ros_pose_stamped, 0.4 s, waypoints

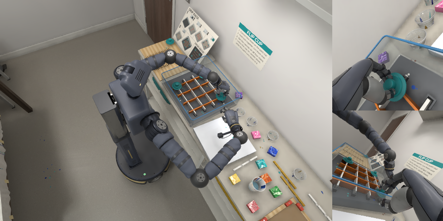R 501 -297 173, 22 54 -82, 30 76 58, 18, tips 15 30 125, 24 63 125, 7 63 126, -10 40 66, -21 39 59. L 659 -121 63, 0 1 -100, -92 40 0, 20, tips 15 -28 124, 24 -63 125, 6 -62 125, -10 -43 56, -22 -42 51. Base. Camera -105 -642 1274, 24 43 -87, 87 -50 0
right_pose: {position: {x: 0.5014, y: -0.2966, z: 0.1728}, orientation: {x: 0.180, y: 0.936, z: 0.297, w: 0.060}}
right_gripper: {position: 0.0183}
right_thumb: {thumb_x: 0.0151, thumb_y: 0.0300, thumb_z: 0.1248}
right_index: {index_x: 0.0241, index_y: 0.0635, index_z: 0.1253}
right_middle: {middle_x: 0.0066, middle_y: 0.0630, middle_z: 0.1255}
right_ring: {ring_x: -0.0096, ring_y: 0.0404, ring_z: 0.0659}
right_little: {little_x: -0.0210, little_y: 0.0391, little_z: 0.0594}
left_pose: {position: {x: 0.6587, y: -0.1215, z: 0.0626}, orientation: {x: -0.549, y: 0.836, z: 0.002, w: 0.004}}
left_gripper: {position: 0.0200}
left_thumb: {thumb_x: 0.0151, thumb_y: -0.0276, thumb_z: 0.1242}
left_index: {index_x: 0.0241, index_y: -0.0632, index_z: 0.1249}
left_middle: {middle_x: 0.0063, middle_y: -0.0621, middle_z: 0.1250}
left_ring: {ring_x: -0.0104, ring_y: -0.0427, ring_z: 0.0560}
left_little: {little_x: -0.0218, little_y: -0.0418, little_z: 0.0511}
base: {forward: 0.0000, left: 0.0000, turn_left: 0.000}

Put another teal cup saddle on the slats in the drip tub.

right_pose: {position: {x: 0.5014, y: -0.2964, z: 0.1727}, orientation: {x: 0.180, y: 0.936, z: 0.297, w: 0.060}}
right_thumb: {thumb_x: 0.0152, thumb_y: 0.0302, thumb_z: 0.1248}
right_little: {little_x: -0.0212, little_y: 0.0390, little_z: 0.0594}
left_pose: {position: {x: 0.6589, y: -0.1207, z: 0.0584}, orientation: {x: -0.549, y: 0.836, z: 0.002, w: 0.004}}
left_gripper: {position: 0.0051}
left_thumb: {thumb_x: 0.0153, thumb_y: -0.0419, thumb_z: 0.1203}
left_index: {index_x: 0.0231, index_y: -0.0575, index_z: 0.1232}
left_middle: {middle_x: 0.0059, middle_y: -0.0534, middle_z: 0.1213}
left_ring: {ring_x: -0.0106, ring_y: -0.0430, ring_z: 0.0558}
left_little: {little_x: -0.0211, little_y: -0.0410, little_z: 0.0514}
